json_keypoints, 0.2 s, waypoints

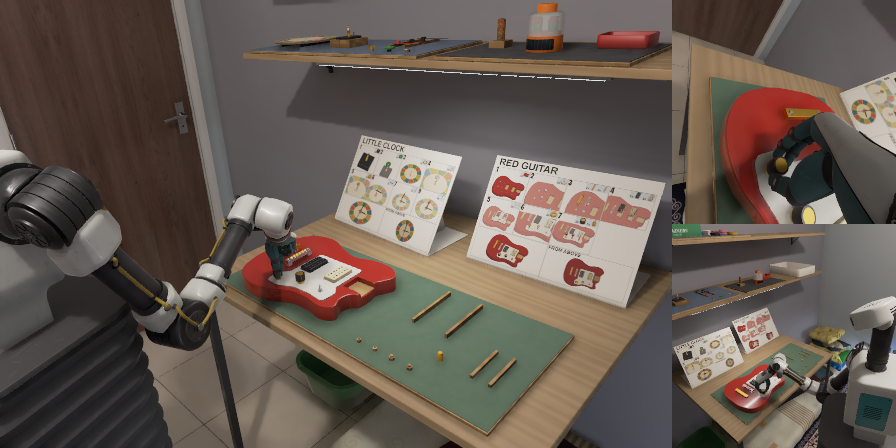R 552 -175 860, 1 1 -100, 85 53 1, 15, tips 16 30 124, 24 61 126, 6 59 125, -10 43 56, -22 42 51. Base. Camera -417 -850 1504, 81 42 -41, 42 -90 -8
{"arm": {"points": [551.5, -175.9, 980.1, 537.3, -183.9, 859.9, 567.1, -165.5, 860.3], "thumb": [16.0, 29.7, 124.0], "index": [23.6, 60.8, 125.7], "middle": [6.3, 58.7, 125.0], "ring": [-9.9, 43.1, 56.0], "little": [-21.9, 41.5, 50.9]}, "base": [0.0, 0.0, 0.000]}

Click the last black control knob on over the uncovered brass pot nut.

{"arm": {"points": [552.1, -176.0, 978.2, 544.0, -180.2, 858.1, 561.3, -169.4, 858.3], "thumb": [17.0, 54.7, 115.0], "index": [20.9, 44.8, 119.7], "middle": [5.7, 49.4, 120.5], "ring": [-10.1, 43.0, 55.8], "little": [-21.1, 40.8, 51.6]}, "base": [-0.2, 0.1, 0.000]}
